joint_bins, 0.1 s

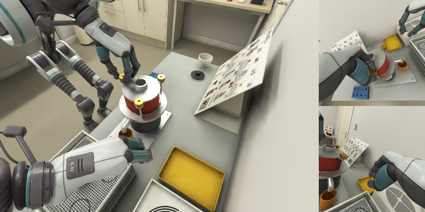R joints -39 115 70 83 153 -41 -52, 856 -357 180, 15 46 -87, 69 58 43, 15, tips 21 40 153, 30 76 154, 6 75 154. L joints 147 11 -96 106 75 -96 110, 670 -162 219, 1 1 -100, -96 -29 -1, 14, tips 23 -40 153, 35 -73 154, 8 -76 154. Torso joints 286. Base. Camera 978 -442 540, -31 55 -77, 86 50 1

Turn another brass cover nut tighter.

128 128 128 128 128 128 128 32 128 128 128 128 128 128 128 128 128 125 134 130 132 124 140 107 0 128 128 128 128 128 128 128 128 128 128 128 128 128
